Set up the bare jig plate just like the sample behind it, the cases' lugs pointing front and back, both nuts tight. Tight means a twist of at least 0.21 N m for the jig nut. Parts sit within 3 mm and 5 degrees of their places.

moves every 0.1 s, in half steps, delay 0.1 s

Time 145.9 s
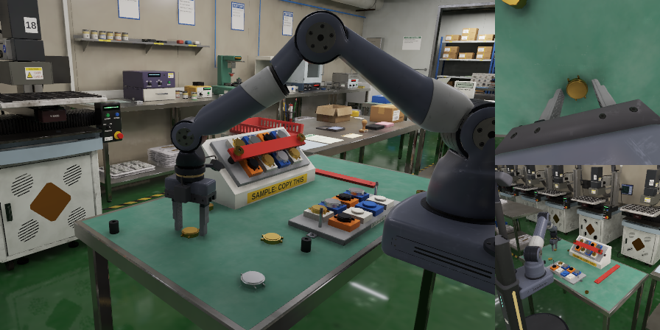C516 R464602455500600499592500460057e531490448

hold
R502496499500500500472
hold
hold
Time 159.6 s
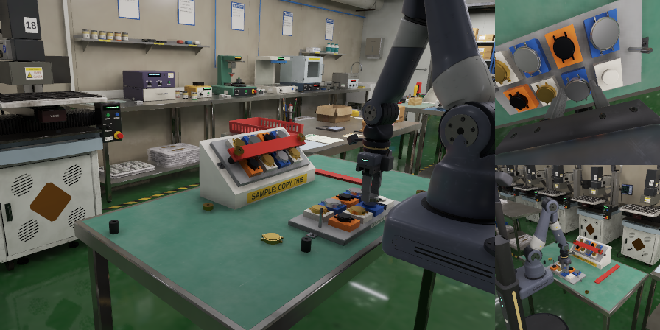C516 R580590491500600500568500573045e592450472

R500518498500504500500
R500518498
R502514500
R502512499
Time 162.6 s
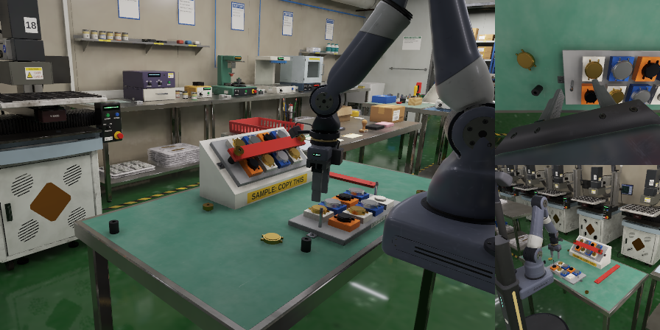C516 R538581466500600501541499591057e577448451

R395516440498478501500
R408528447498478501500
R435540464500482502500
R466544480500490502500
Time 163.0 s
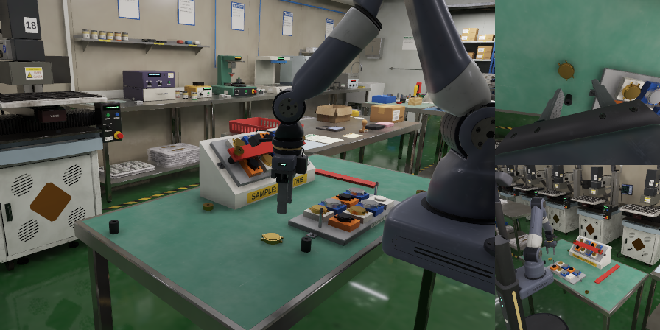C516 R514586452501600500524500597057e560457445

R487538493
R498528500
R501514502
R502504500
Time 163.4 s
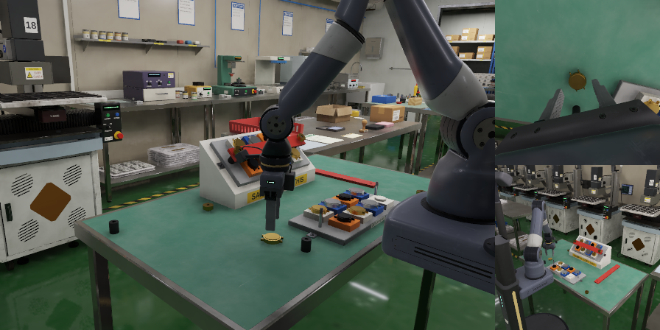C516 R511593450500600500521500598057e554461445

R502500500500498500500
hold
hold
R502516500
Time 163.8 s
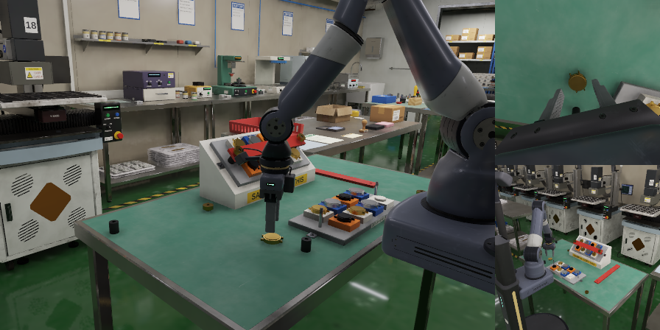C516 R511594450500600500521500598057e554461445

R502534500
R502542500
R502538500
R502522500
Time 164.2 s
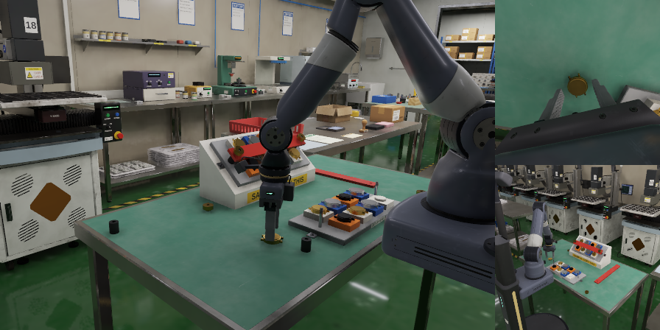C516 R512600450500600500521500598057e550465446

hold
hold
R504498501500498500472
hold
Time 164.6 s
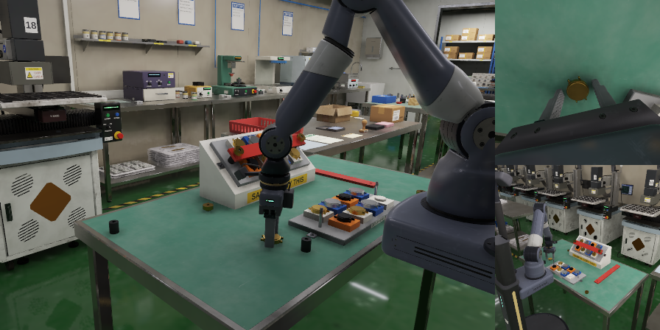C516 R512603450500600500521500598057e548467446

hold
hold
hold
hold
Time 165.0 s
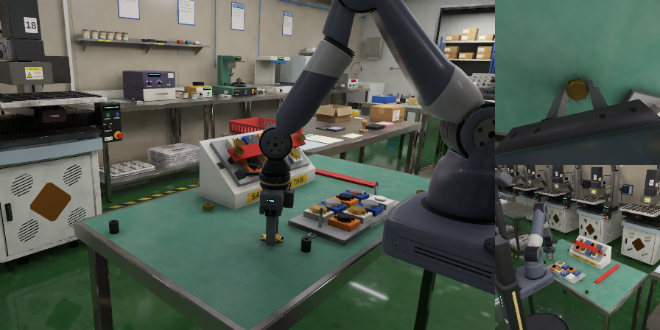C516 R512603450500600500520500598040e548467446

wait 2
R502474500500504500500
R507448504500506500500
R525424516500510502500
R548418530500514500500
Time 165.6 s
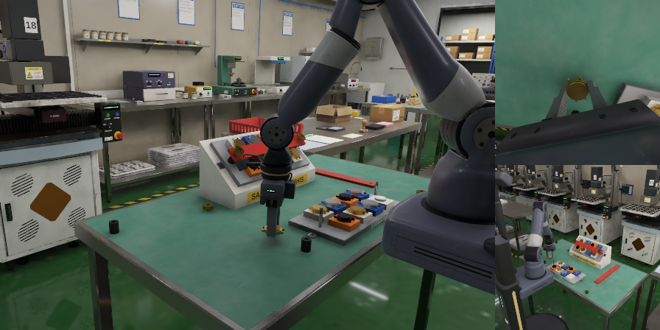C516 R513595451500600500523500597040e552463446

R575430547500518500500
R595458560500518500500
R605480568500518500500
R609494569500520498500
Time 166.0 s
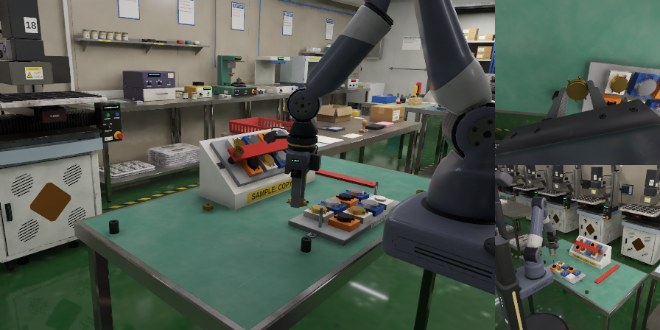C516 R529583462499600500535501594040e570451449

R609500569500520498500
R610500572500518498500
R610500574502518499500
R610500572502518499500
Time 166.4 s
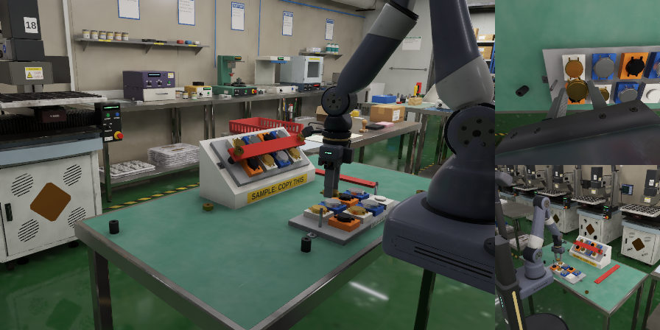C516 R552582477499600499548501588040e582447456

R611500570502518499500
R609500569500520498500
R608500571500520498500
R603504568502518499500
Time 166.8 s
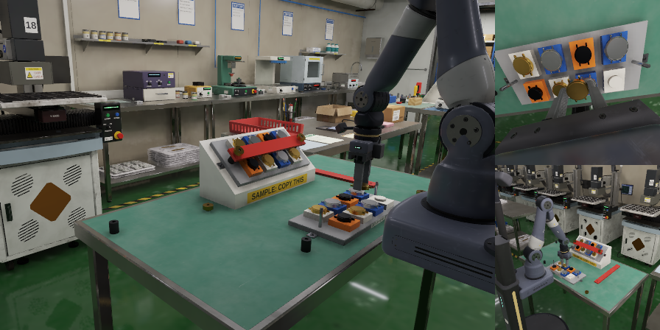C516 R578582495499600499562501579040e597446465

R585516555502514499500
R559530539500510498500
R532534522500506498500
R510532509
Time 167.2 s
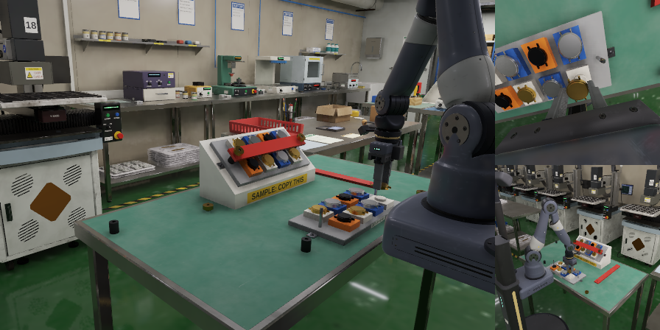C516 R592587503499600500568501573040e601449475

R501520502
R500508500
hold
hold
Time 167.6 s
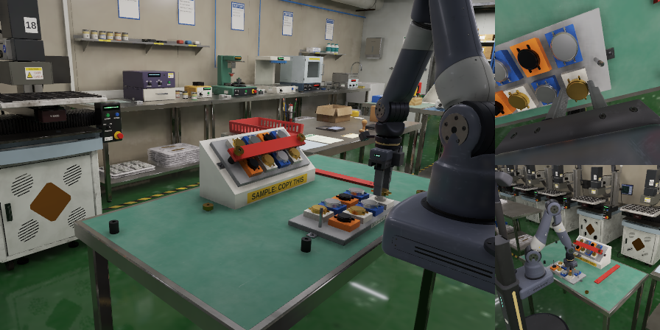C516 R592590504500600500568500573040e600451478

R500500500
R500502500
R500508500
R500516498
R500518498
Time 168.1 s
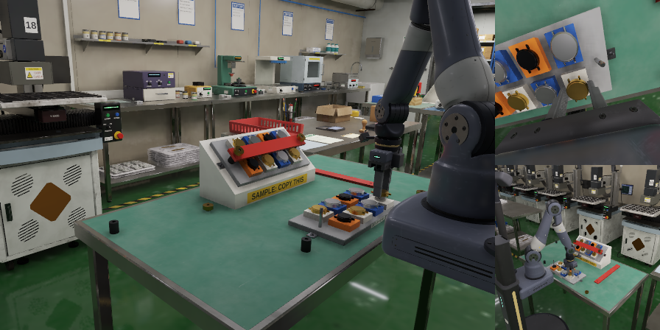C516 R592591504500600500568500573040e600451479

R500516498
R500512500
R500510500
hold
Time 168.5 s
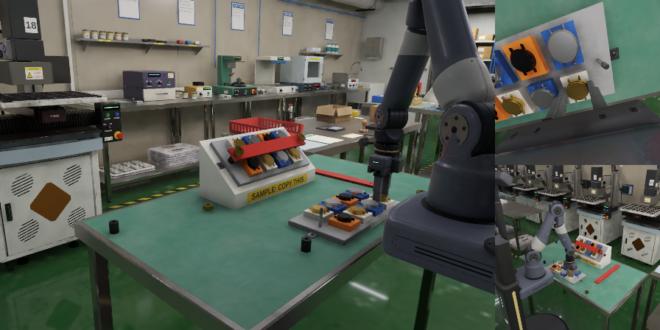C516 R592595503500600500568500573040e599454483

hold
R500500500
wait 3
R500500500500500500510
R500500500500500500508
hold
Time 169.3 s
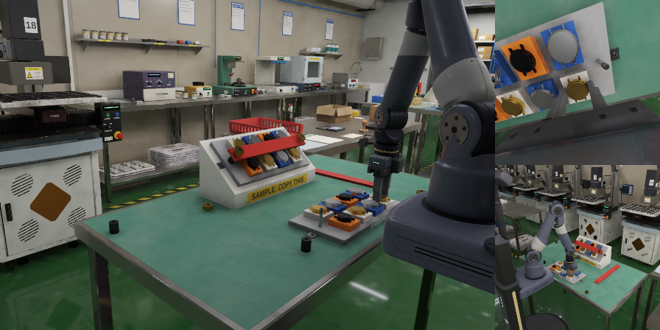C516 R592595503500600500568500573041e598454483

hold
R502498499
R500484498
R494464499502498500490
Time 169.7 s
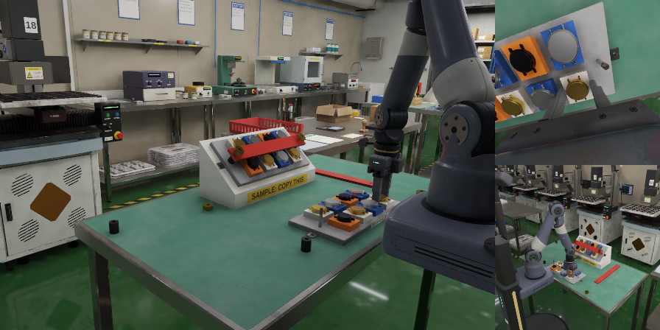C516 R592595503500600500568500573048e599454483

R469454493503496503500
R438454483505494505500
R407464476504492507500
R388478471506492508500
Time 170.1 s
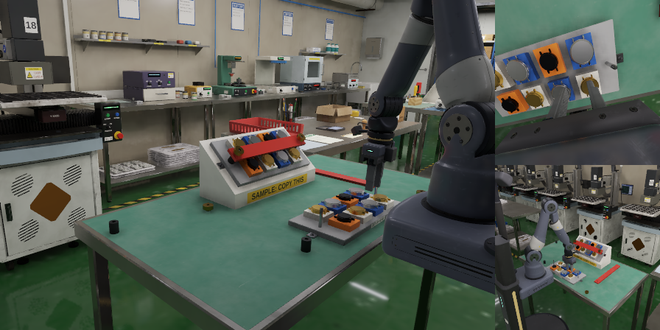C516 R583585501497600503566499575038e598448472

R378488469506492510500
R376494468506492510500
R374498468505492512500
R376498468505490512500
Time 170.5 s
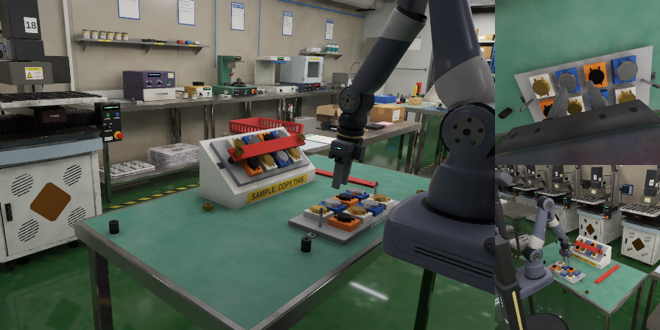C516 R556583494491599508561499579038e589447464

R376498468505490512500
R376500468506490510500
R378500469506492510500
R374500468505492512500
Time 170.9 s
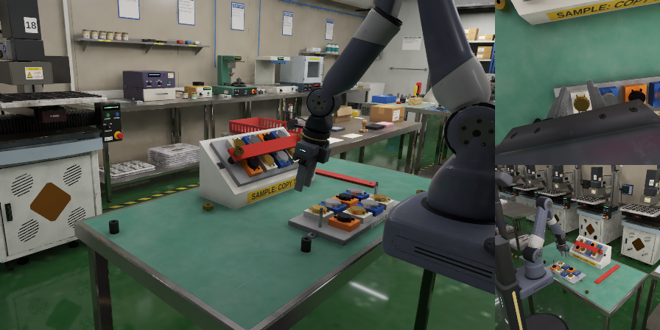C516 R526583486483598512555499584038e574451458

R378500469505490512500
R376498468505490512500
R376498468505492512500
R374498468505490512500
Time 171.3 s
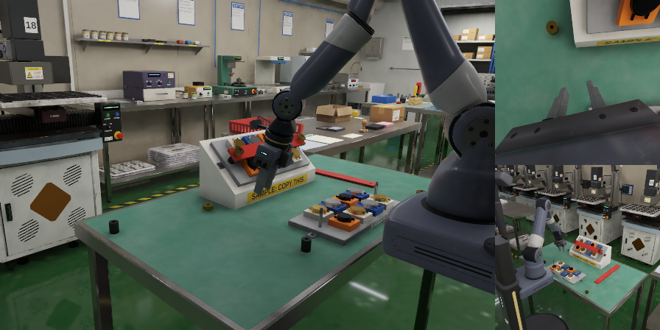C516 R503583479476596514550500587038e565456455

R378498469505490512500
R380498469504492511500
R376498468504490511500
R378498469505490512500
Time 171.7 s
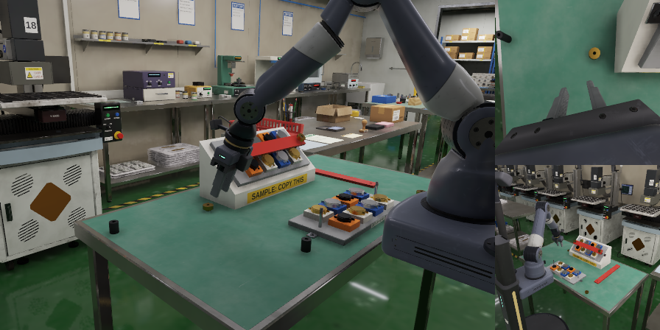C516 R476583472468594516544500590038e553463451

R378498469505492512500
R380498469503492513500
R378498469503490513500
R378496469504490511500
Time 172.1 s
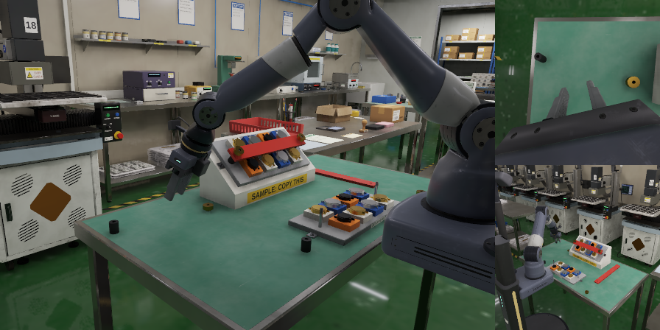C516 R449583464460590516538500593038e541475447

R382500470504492511500
R384504470505492512500
R409516478504492511500
R438526485502494509500
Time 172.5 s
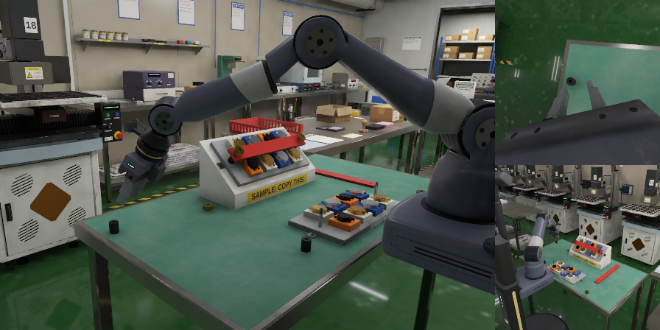C516 R424583457452586516532500595038e530493444

R470530495
R490528500
R500516502
R504508501
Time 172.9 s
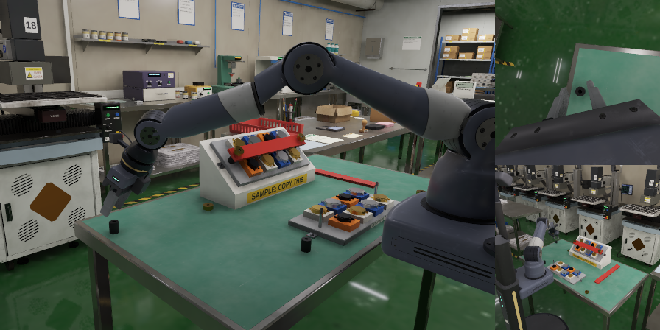C516 R417590456450585516530500595038e525505443

R504502501
hold
hold
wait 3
R504496499
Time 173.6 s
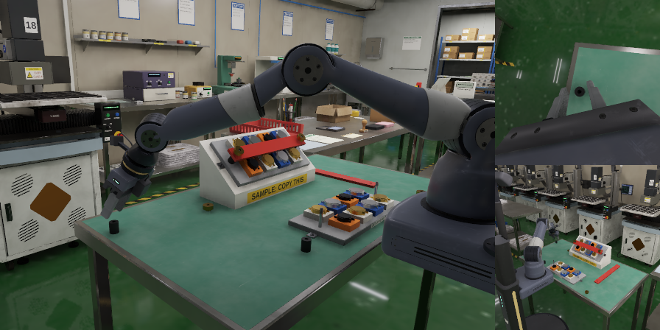C516 R418591456450585516530500595038e525505443

hold
hold
hold
R502516500
R502534500
